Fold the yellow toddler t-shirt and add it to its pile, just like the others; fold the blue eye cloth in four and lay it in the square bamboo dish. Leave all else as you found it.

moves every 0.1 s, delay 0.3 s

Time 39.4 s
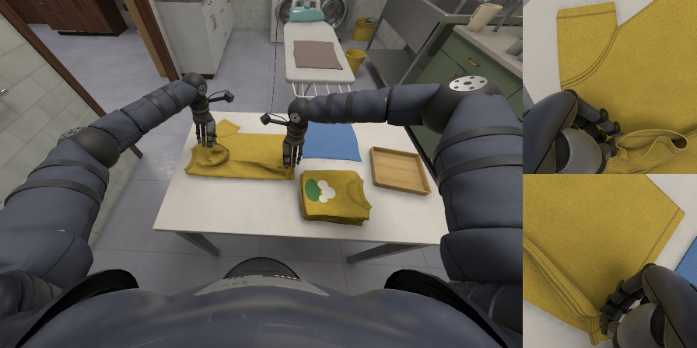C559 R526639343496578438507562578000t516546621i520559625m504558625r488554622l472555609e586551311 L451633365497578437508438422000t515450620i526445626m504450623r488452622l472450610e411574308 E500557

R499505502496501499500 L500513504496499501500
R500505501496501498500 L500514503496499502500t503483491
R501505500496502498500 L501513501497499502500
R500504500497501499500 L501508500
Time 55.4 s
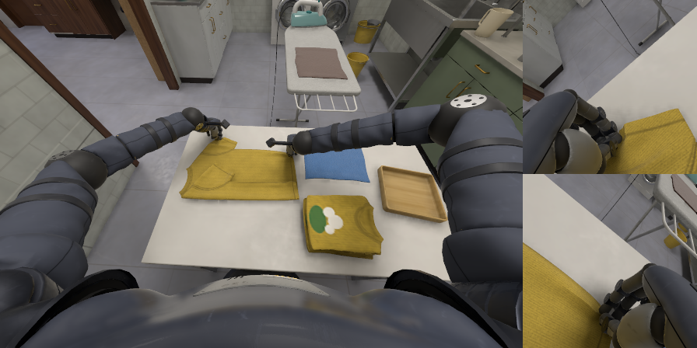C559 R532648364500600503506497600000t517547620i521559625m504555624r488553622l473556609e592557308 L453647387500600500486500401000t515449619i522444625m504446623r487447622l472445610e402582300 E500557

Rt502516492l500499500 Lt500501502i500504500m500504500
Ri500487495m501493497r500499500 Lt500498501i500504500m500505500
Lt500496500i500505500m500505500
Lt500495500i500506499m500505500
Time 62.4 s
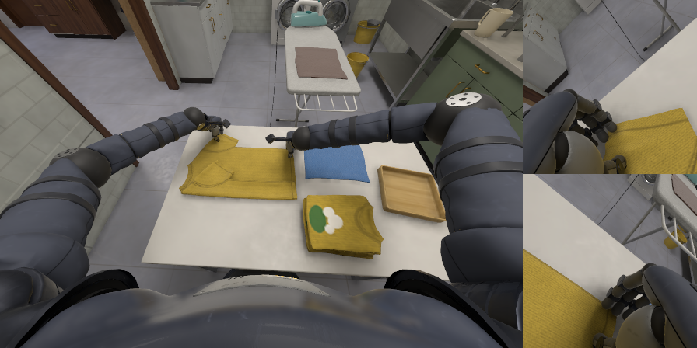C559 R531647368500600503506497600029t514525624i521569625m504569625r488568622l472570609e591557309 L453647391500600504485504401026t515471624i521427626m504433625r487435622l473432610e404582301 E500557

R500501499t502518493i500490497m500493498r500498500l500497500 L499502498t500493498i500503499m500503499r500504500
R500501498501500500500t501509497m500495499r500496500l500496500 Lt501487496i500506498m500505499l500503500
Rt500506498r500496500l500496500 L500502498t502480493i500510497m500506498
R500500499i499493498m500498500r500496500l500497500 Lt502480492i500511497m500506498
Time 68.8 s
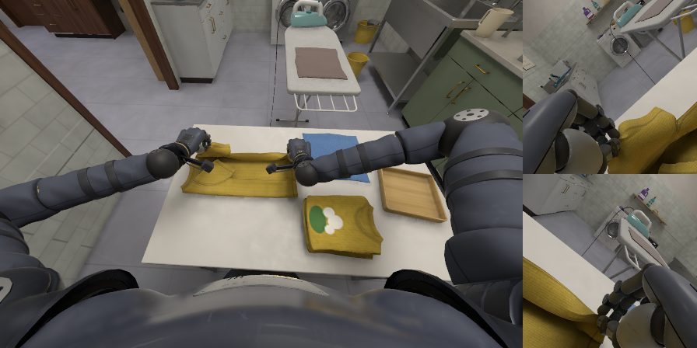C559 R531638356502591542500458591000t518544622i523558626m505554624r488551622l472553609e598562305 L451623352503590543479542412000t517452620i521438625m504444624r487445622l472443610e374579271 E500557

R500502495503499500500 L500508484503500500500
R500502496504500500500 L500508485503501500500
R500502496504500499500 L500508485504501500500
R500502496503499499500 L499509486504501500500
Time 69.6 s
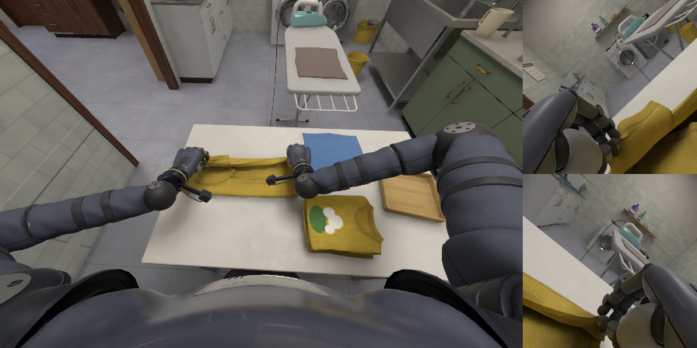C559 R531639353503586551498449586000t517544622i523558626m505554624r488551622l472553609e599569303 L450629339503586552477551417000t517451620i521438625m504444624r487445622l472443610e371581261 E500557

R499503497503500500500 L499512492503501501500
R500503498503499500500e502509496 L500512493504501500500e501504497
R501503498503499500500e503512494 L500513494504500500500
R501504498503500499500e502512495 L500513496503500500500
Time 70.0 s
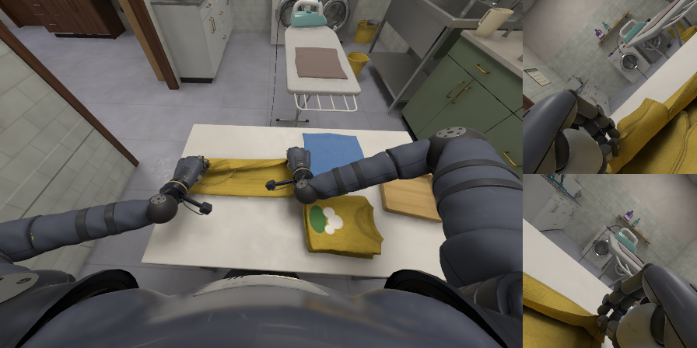C559 R530641352504583556497444583000t517544622i523558626m505554624r488551622l472553609e598571303 L450634334503583556476555420000t517451620i521438625m504444624r487445622l472443610e371584258 E500557

R500504499504500499500 L500513497503501500500
R499503499504499500500 L500512498503501500500
L500508498
hold
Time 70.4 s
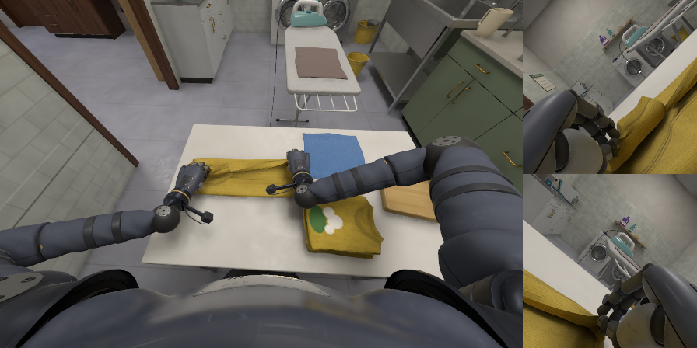C559 R530642351504580560496441580000t517544622i523558626m505554624r488551622l472553609e598576301 L450639332503580560475559423000t517451620i521438625m504444624r487445622l472443610e371586257 E500557

hold
hold
hold
hold
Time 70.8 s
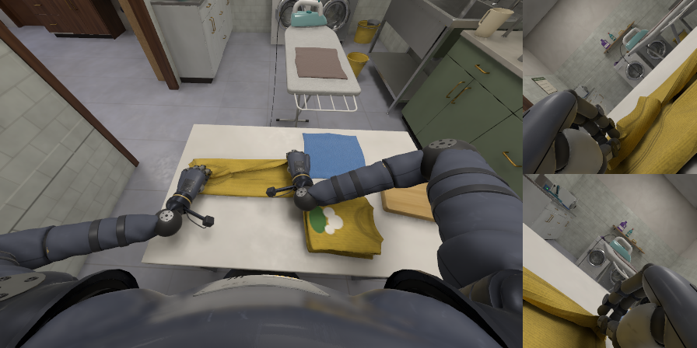C559 R530643351503579562496438579000t517544622i523558626m505554624r488551622l472553609e598577301 L450642332504579561475560424000t517451620i521438625m504444624r487445622l472443610e372588256 E500557

R500500500
hold
Rt501520491i497484494m500494498 Lt500488494i500513495m500505498
R500499501t500511496i498489496m500497499r500502500l500502500 L500499501t500492497i500510497m500503499
R500499502t499497501i499497499m499503501r500507500l500507500 L501498502t500494497
R500498503t498490502i500501499m499505500r500507500l500506500 L501498503t499500500i499507498m501500500r500498500l500498500
R500498503t498486502i499504499m500507500r500508500l500507500 L501498502t498511503i499502500m500495501r500494500l500494500
R500498502l500506500 L501498502t498515503i499500500m500493501r500493500
R500498502t500493501i500505501m500505501r500506500l501507500 L501498502t498518503i500495500m500491501r500492500l500493500
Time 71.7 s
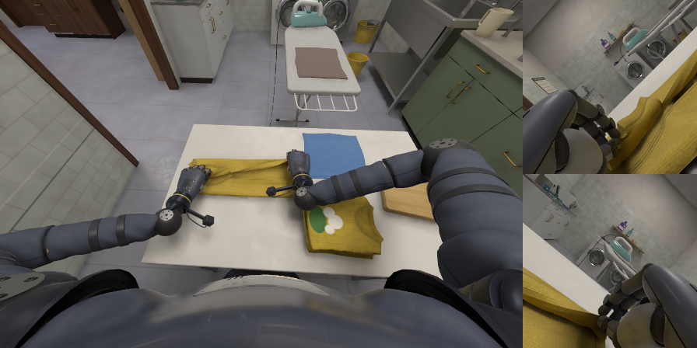C559 R530643351503579562496438579000t517544622i522558626m504555625r488554622l472556609e598577301 L450641332504579561475560424000t518452621i522438625m504445624r487445622l472443610e372588256 E500557

R500498502 L501498502t499510501m500495500l500495500
R500498503t500496500i500504500m500504500r500505500l500505500 L501498502t500507500i500495500m500496500r500495500l501494500
R500498502m500503500 L501498502t500503500m500497500
R500498502t500496500i500505500m500505500r500505500l500504500 L501498502t500504500i500496500m500495500r500495500l500495500
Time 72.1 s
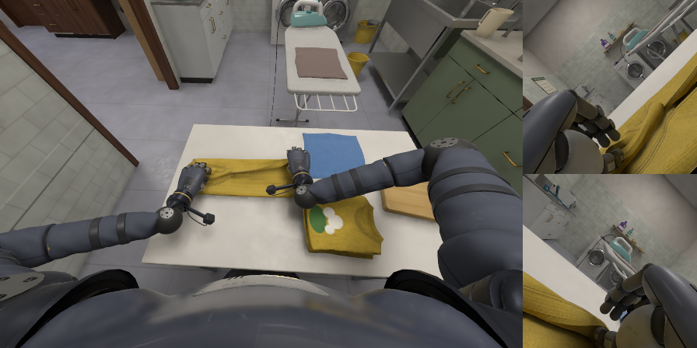C559 R530642352503579562496438579017t515530624i521562625m504562625r488562622l472565609e598577301 L451641333504579561475560424013t515467624i521439625m504438625r487438621l472437610e372588257 E500557

R500498502t500497500 L501498502
R500498502499500500500t500497500i500503500m500503500l500503500 L500498502499500500500t500503500i500497500l500497500
R500497502496501500500 L499498502496499500500
R500496501493501500500t500498500i500502500m500501500r500501500l500502500 L498497501493498500500t500502500i500498500m500499500r500499500l500498500
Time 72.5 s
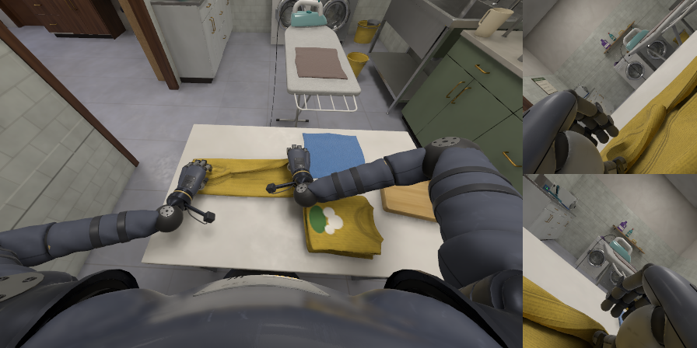C559 R530641353503579562496438579026t515526624i521567625m504567625r488568622l472570609e598576301 L451640334504579561475560424025t515473624i521433625m504433625r487432621l473431610e373588257 E500557

R500496501490501501500m500501500 L497495501491498500500
R500495502488501501500t500498500i500502500m500502500r500502500l500502500e503485502 L497494502488498500500t500502500i500498500m500498500r500498500l500498500
R499494502486501501500r500502500e503481503 L497494502486497499500r500498500
R498494502485501501500t500497500i500502500m500503500r500503500l500502500e503481503 L497494503485496499500t500503500i500497500m500497500r500497500l500497500
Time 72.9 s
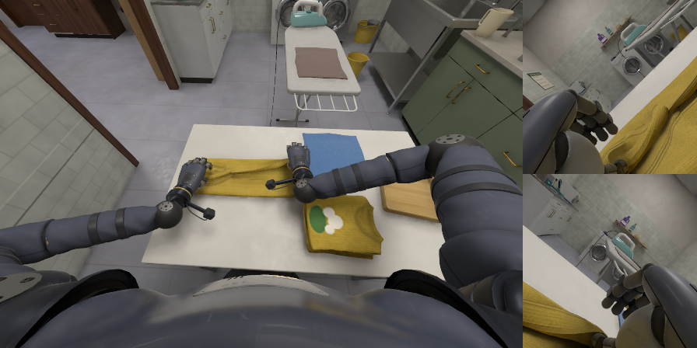C559 R530640354504582557497443582032t515524624i521570625m504570625r488570622l472573609e599574301 L451639335503582557476556421031t515476624i521430625m504430625r487430622l473427610e372587258 E500557

R499494502484501501500i500502500m500502500l500502500e503482502 L498495503484496499500i500498500
R499495502483501501500t501497500i500503500m500503500r500503500l500503500e503481502 L499494503483497499500t500503500i500497500m500497500r500497500l500497500
R499495503482501502500e499481503 L500495503482497500500
R499495504482501501500t500497500i500503500m500502500r500503500l500503500 L500495503482496501500t500503500i500497500m500497500r500497500l500498500
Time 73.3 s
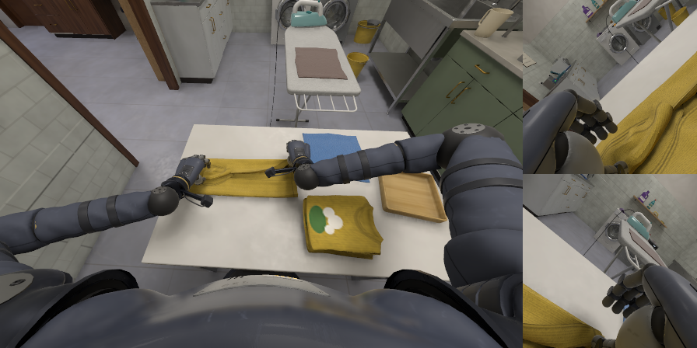C559 R530638354503592540499460592036t514522624i521572625m504572625r488573622l472575609e600567302 L449637335502592540480540410035t515478624i521428625m504428625r487427622l472425610e372582261 E500557

R499495505483502501500t500498500 L501496505482496501500m500498500
R498496505483502501500t500497500i500502500m500502500r500502500l500502500 L501496506483496501500t500503500i500498500m500498500r500498500l500498500
R498497505484502501500 L502497507484496501500
R499497505485502501500t500498500i500502500m500502500r500502500l500502500 L503497508485496500500t500502500i500498500m500498500r500498500l500498500
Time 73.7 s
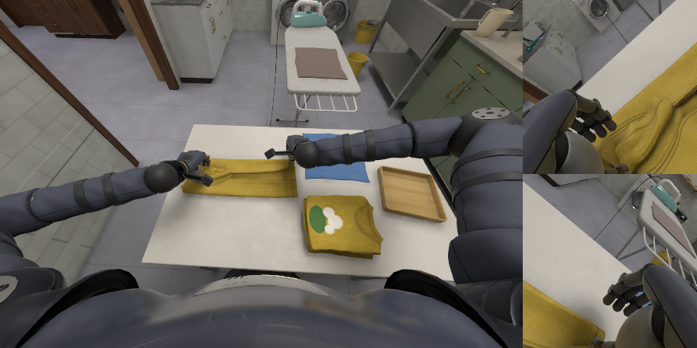C559 R529637354501599515501485599042t515519624i521575625m504575625r488576622l472578609e600560303 L449636336500599515485515402042t515481624i521424625m504425625r487424622l472422610e373579268 E500557

R499498505486502501500m500502500 L503497508486497500500
R499498505488501500500t500498500i500502500r500502500e490493506 L502498507488498501500t501502500m500498500r500498500l500498500
R499499503491501500500t500499500l500501500 L502499505491498501500i500499500e509496515
R500499502494501500500 L502499504494498500500
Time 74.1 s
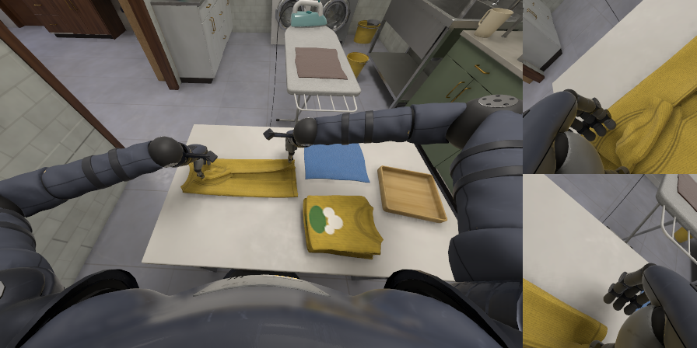C559 R529636356500600491504509600047t515516624i521578625m504577626r488578622l472580609e598556305 L450634338499600491491491401047t514484624i521422625m504422625r487422622l472420610e377578277 E500557

R500499501 L501499502497499500500
R500500500499500500500
hold
hold
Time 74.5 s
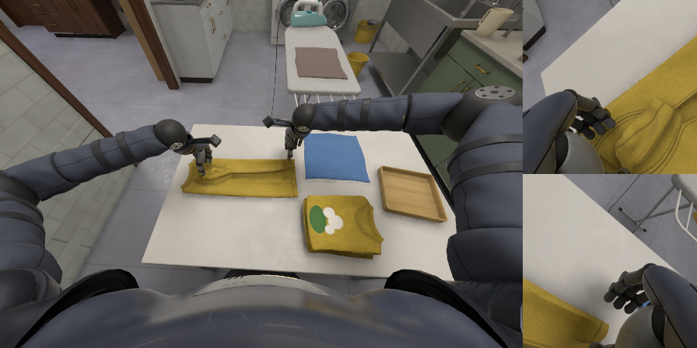C559 R528635357499597477506523597050t515515624i521579625m504579626r487580622l472582609e595553307 L451633339499597477494477403050t515486624i521421625m504420625r487420622l472418610e381576283 E500557

R501501499 L501501501
R502502499 L502502502
R503502498 L503503503
R503502498 L504503503
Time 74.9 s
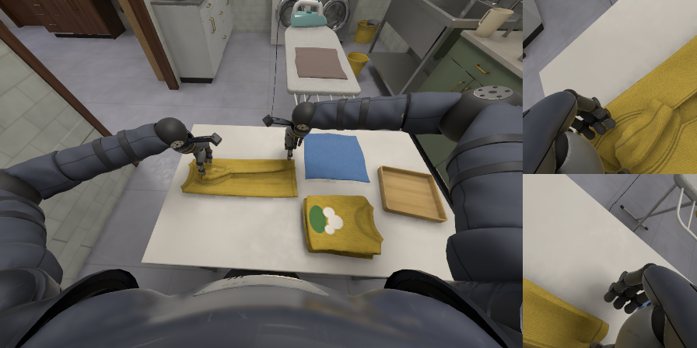C559 R528635357499597476506524597050t515515624i521579625m504579626r487580622l472582609e594553307 L451633340499597476494476403050t515486624i521421625m504420625r487420622l472418610e381576283 E500557

R502503497 L504504503
R502504497 L504505503
R502504496 L503505503
R502504496 L503505502
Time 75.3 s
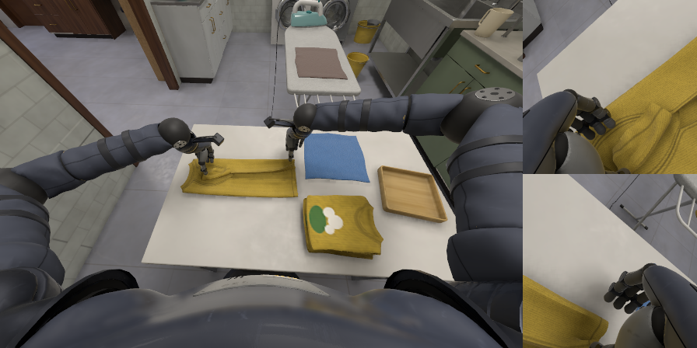C559 R529636356499597476506524597050t515515624i521579625m504579626r487580622l472582609e595554307 L452635341499597476494476403050t515486624i521421625m504420625r487420622l472418610e383577284 E500557

R502505496 L503505501
R502505496 L502506500
R501506495 L501508499
R500507494 L500509498
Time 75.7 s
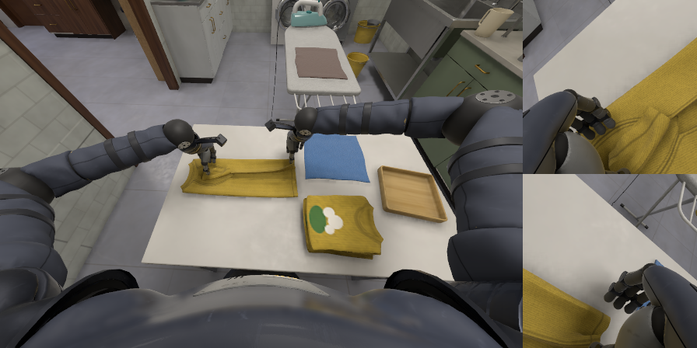C559 R530637355499597476506524597050t515515624i521579625m504579626r487580622l472582609e596555306 L453637342499597476494476403050t515486624i521421625m504420625r487420622l472418610e384578286 E500557

R500508493 L500508497
R500507493 L499507496
R500505493 L499505494
R500503492 L499502493
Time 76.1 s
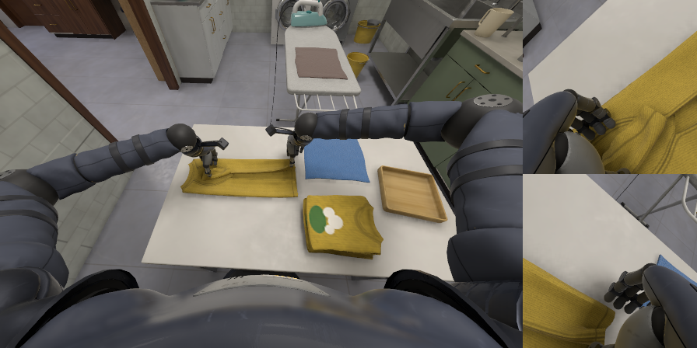C559 R530640352499597476506524597050t515515624i521579625m504579626r487580622l472582609e597556306 L454640342499597476494476403050t515486624i521421625m504420625r487420622l472418610e385580286 E500557

R500502492 L500501492
R500501492 L500500490
R500501492 L499500487
R500501491 L498500486
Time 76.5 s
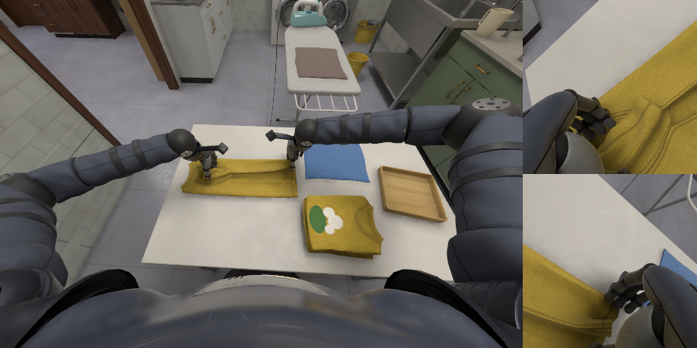C559 R530642349499597476506524597050t515515624i521579625m504579626r487580622l472582609e598558305 L453642339499597476494476403050t515486624i521421625m504420625r487420622l472418610e384581284 E500557

R500500491 L499500486
R500500492e502498499 L499500485
R500501492e500498500 L498500485
R499500492e502499499 L498500486
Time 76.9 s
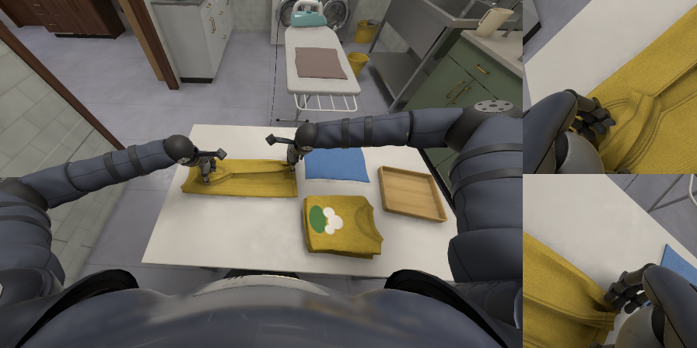C559 R530643345499597476506524597050t515515624i521579625m504579626r487580622l472582609e599558305 L453642334499597476494476403050t515486624i521421625m504420625r487420622l472418610e382581282 E500557

R500500492e502499499 L498501487
R500500492 L498501487
R500501492 L498501486
R500501493 L498500487
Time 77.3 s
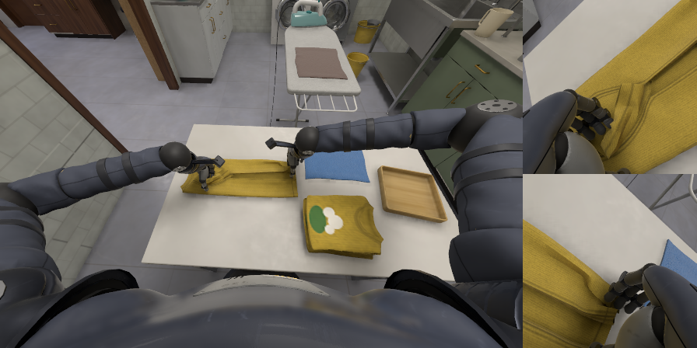C559 R530643342499597476506524597050t515515624i521579625m504579626r487580622l472582609e599558304 L452642328499597476494476403050t515486624i521421625m504420625r487420622l472418610e380581279 E500557

R500501493 L498501488
R500500493 L499501488
R500500494 L498501488
R500500494 L498500489
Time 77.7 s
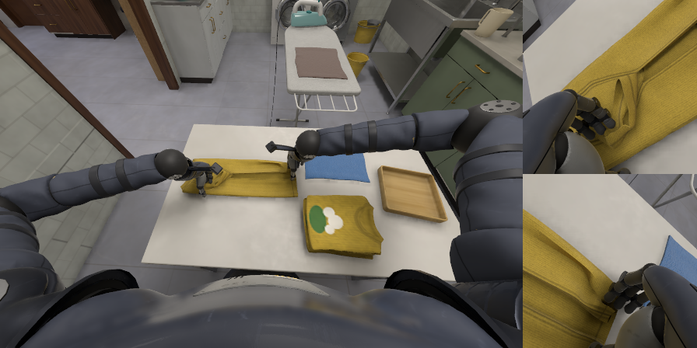C559 R530643339499597476506524597050t515515624i521579625m504579626r487580622l472582609e600557304 L451642322499597476494476403050t515486624i521421625m504420625r487420622l472418610e377580275 E500557

R500500494 L498500490
R500500494 L499500491
R499499495 L499499493
R499497495 L499497494
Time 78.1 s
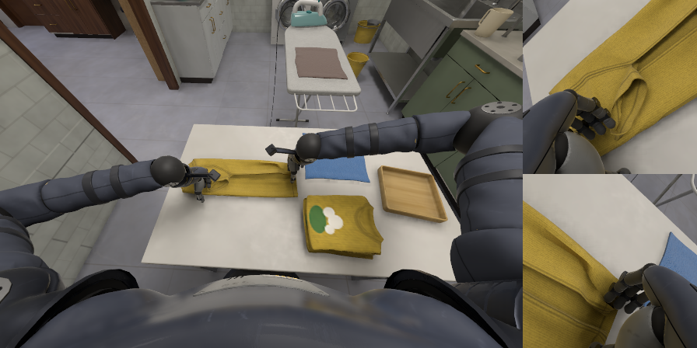C559 R530643336499597476506524597050t515515624i521579625m504579626r487580622l472582609e601558303 L451643317499597476494476403050t515486624i521421625m504420625r487420622l472418610e376580273 E500557

R499494495 L499494494
R500492495 L499492495
R499491496 L499491496e498493500
R499490497 L499490496
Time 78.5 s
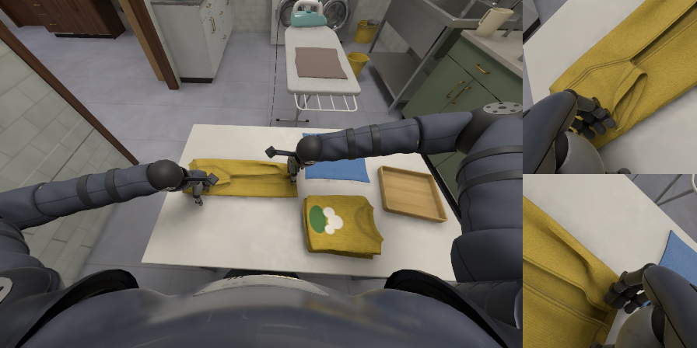C559 R530642334499597476506524597050t515515624i521579625m504579626r487580622l472582609e601558303 L450642314499597476494476403050t515486624i521421625m504420625r487420622l472418610e374579271 E500557

R499490497 L499490497
R500491497 L500491497
R500493497 L500492498
R500494498 L500494498
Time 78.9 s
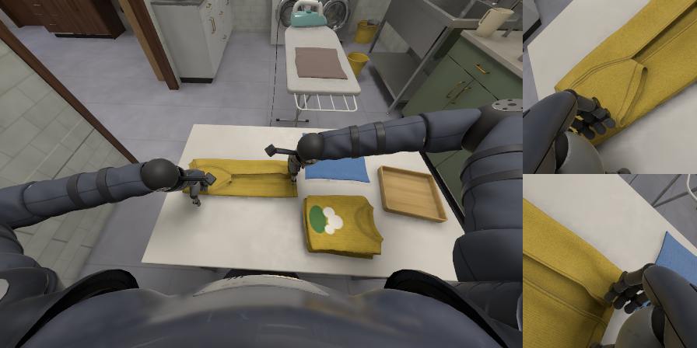C559 R529639332499597476506524597050t515515624i521579625m504579626r487580622l472582609e602556302 L449638312499597476494476403050t515486624i521421625m504420625r487420622l472418610e373577270 E500557

L500496499
hold
hold
hold
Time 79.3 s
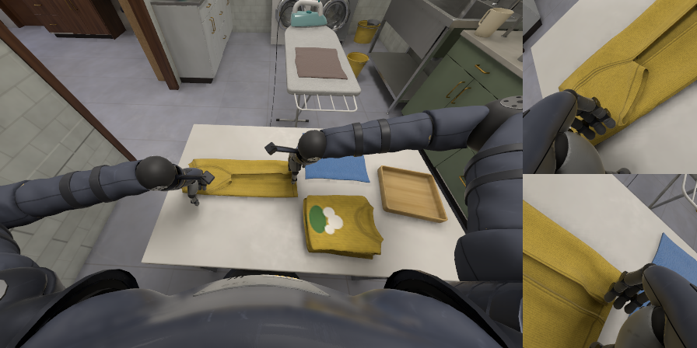C559 R529636331499597476506524597050t515515624i521579625m504579626r487580622l472582609e603554302 L449635311499597476494476403050t515486624i521421625m504420625r487420622l472418610e373575270 E500557

R500499499500498500500 L503499504500502500500
R500498498501496501500 L506499507501504499500
R500498498502494501500e504495498 L508498510501506499500
R500498497502493501500 L509498511501507499500
R500497497502493501500 L510497512502507499500
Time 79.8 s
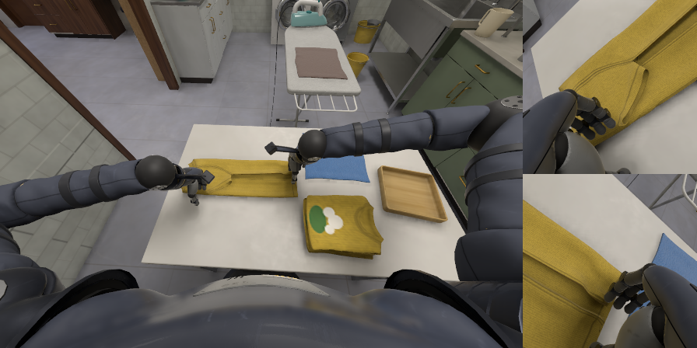C559 R529635331499597476505524597050t515515624i521579625m504579626r487580622l472582609e603554302 L450635312498597476493476403050t515486624i521421625m504420625r487420622l472418610e373575270 E500557

R499498497502492501500i500499500r500499500l500499500 L511497513502508499500t500498500r500501500
R500498497502491501500 L512497514502509498500t500499500i500501500m500501500
R500498496502491502500 L514497515502509498500
R500497496502490502500 L514497516502510498500
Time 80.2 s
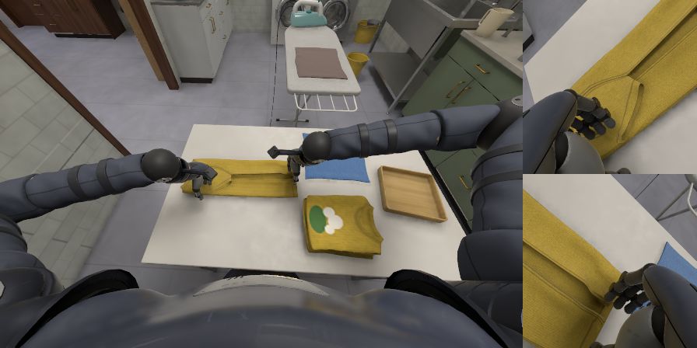C559 R529634330500598479495521598050t515515624i521579625m504579626r487580622l472582609e605553300 L454634317498598478483478404050t515486624i521421625m504420625r487420622l472418610e375576274 E500557

R500497496502489501500t500501500m500499500 L515497516502511498500t500499500l500501500
R500498496503488501500 L516497516502511498500t499500500
R500498496503488502500i500499500 L517498516502512498500t500499500
R500498496503488502500 L517498517502512498500t500500501
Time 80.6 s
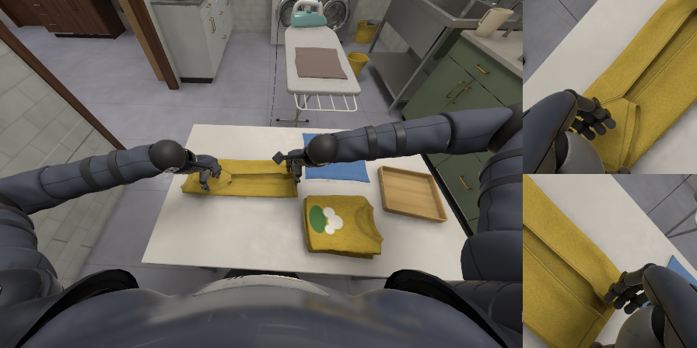C559 R529634329500598482481518597049t515515624i521579625m504579626r488579622l472581609e608553298 L459633323497598481469481407048t515485624i521421625m504421625r487421622l472418610e378577278 E500557

R500498496503487502500t500501500r500499500l500499500 L518497517503513497500t500499500r500501500e510498513
R500498496503487502500 L519498516503513497500t499500500i500501500m500501500
R499498496503487502500t500501500i500499500m500499500e506496494 L519498516503513497500t500499500m501500500l500501500
R499499496503486502500e506496494 L519498515503514497500m500501500
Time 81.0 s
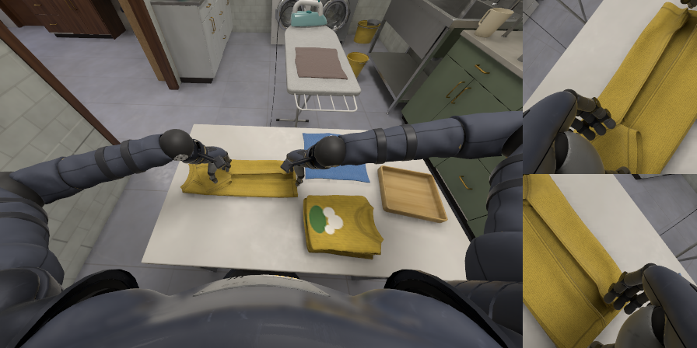C559 R529633327501599486463513592048t515515624i521578625m504578626r488579622l472581609e612552295 L467632331497599484453485413048t515484624i521421625m504421625r487421622l472419610e382578284 E500557

R499499496503486502500e506496494 L519499515503514498500
R500500496503486502500e506496494 L520500514503514498500
R500499497503487502500 L521499513502514498500t500501500
R500500497502489502500 L522500512502514498500
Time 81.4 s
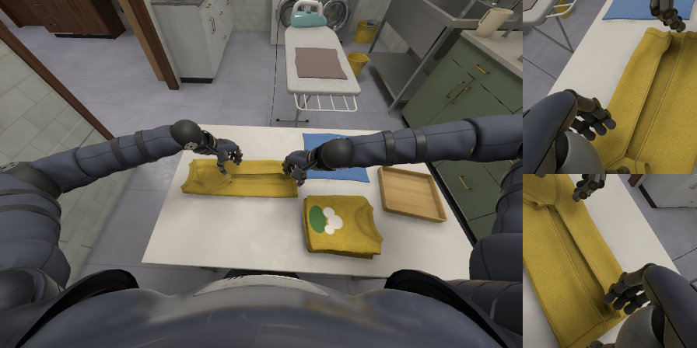C559 R529632326501600491445508583046t515516624i521577625m504577626r488578622l472580609e615551292 L475631338498599489436490424046t515483624i521422625m504422625r487422622l472420610e387578289 E500557

R499501496501491501500 L523501512502514498500
R499501496501491500500 L524501511502514498500
R498502497501491501500 L524501511502513499500
R498502497501491501500 L525502511502513499500
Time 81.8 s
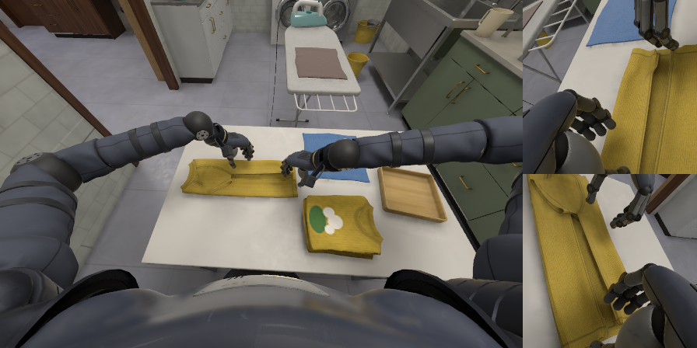C559 R528632324499600496430503571046t515516624i521577625m504577625r488578622l472580609e617549290 L484631343499600492421494439046t515484625i521422625m504422625r487422622l472420610e394579296 E500557

R499503496501491501500 L525503510502514498500
R499503497501490501500e501502499 L525503509502514498500
R498503498501490501500 L524503508502513499500
R498503498501491500500 L523502507502513499500
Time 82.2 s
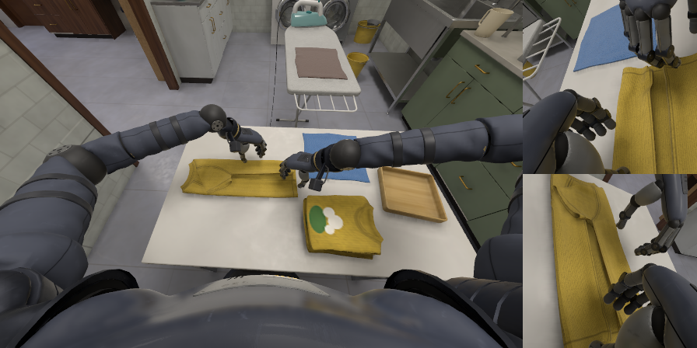C559 R528633323499600497421501561046t515516624i521577625m504577625r488578622l472580609e617548290 L495632348499600495410497457047t515484625i521422625m504422625r487422622l472420610e404580302 E500557

R498503498501491500500e498500502 L521503505502513499500
R499503498501491501500 L519504504502513498500
R499503498501492501500 L518503503502513498500
R499503500501494501500e499501501 L517503501502511499500e519499506
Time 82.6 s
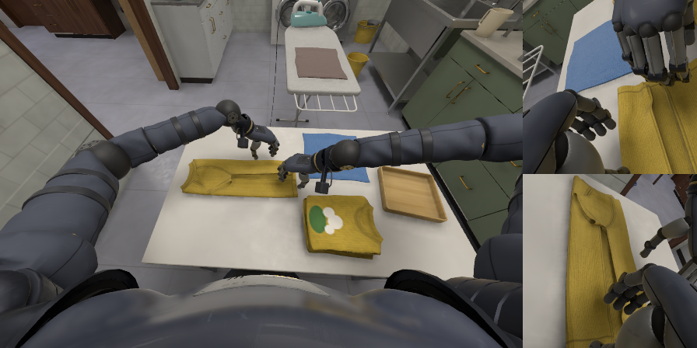C559 R527634322499600499413499549046t515516624i521577625m504577625r488578622l472580609e616547291 L505633352501600497403500476047t515484625i521422625m504422625r487422622l472420610e415582306 E500557

R499504500501495500500 L515504499501508500500
R500504499e502506499 L513504499500505500500
R499503499e503509498 L512504499500503500500
R499504499 L512504499
